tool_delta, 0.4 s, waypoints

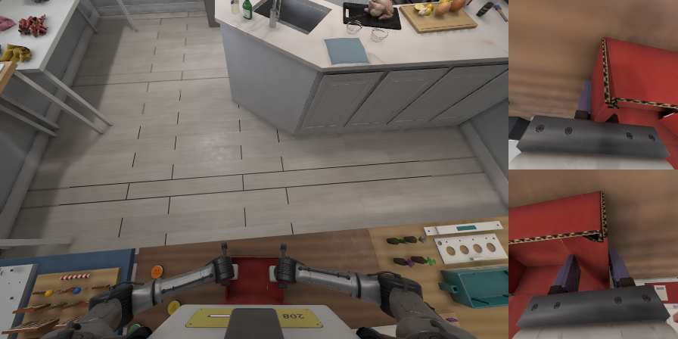R 102 866 -165, -8 96 -27, 100 8 0, 47. L -116 889 -160, 0 97 -25, 100 0 -1, 9. Base. Head 0 69. Camera 924, 0 93 36, 100 0 0

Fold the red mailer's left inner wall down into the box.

R502506510493500502482 L500501505500498500499 B500500500
